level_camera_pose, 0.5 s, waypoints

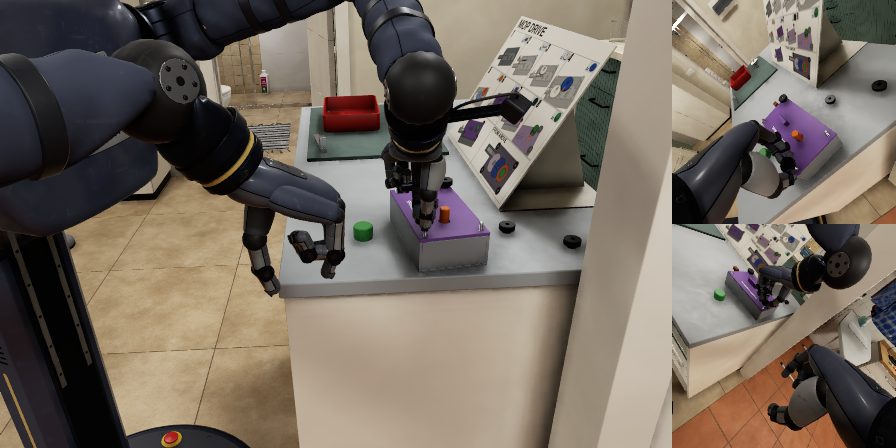R -46 279 449, 0 100 0, 90 0 43, 27, tips 15 17 124, 15 75 125, 6 43 74, -10 41 66, -21 39 59. L 106 322 655, 0 100 0, -10 0 -100, 14, tips 16 -32 124, 25 -61 126, 6 -62 125, -10 -43 56, -22 -42 51. Base. Camera 1286, -2 45 89, 100 4 0
R488570362500600500590500543027t500500500i500500500m500500500r500500500l500500500 L526581414500600500490500400014t500500500i500500500m500500500r500500500l500500500 B500500500

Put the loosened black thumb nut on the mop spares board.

Rl500499499 L524576462500600500468500405000t501481494i498511496m499508496l501501501
